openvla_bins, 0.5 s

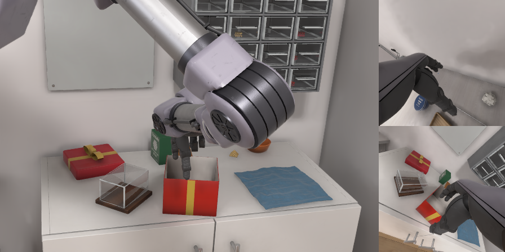R -15 85 1164, 0 90 44, -19 -43 88, 75, tips 15 2 125, 25 91 126, 5 92 125, -11 40 66, -27 37 60. L -737 15 1258, -1 89 45, 93 18 -33, 96, tips 15 12 123, 26 -105 124, 5 -106 125, -16 -106 122, -40 -102 103. Base. Camera 666, 5 -93 -37

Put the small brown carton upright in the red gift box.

128 116 157 148 74 89 167 128 135 128 128 123 128 128 123 128 128 128 128 128 129 128 128 128 128 128 128 128 255 128 128 128 128 128 128 128 128 128 128 128 128 128 128 128 128 128 128
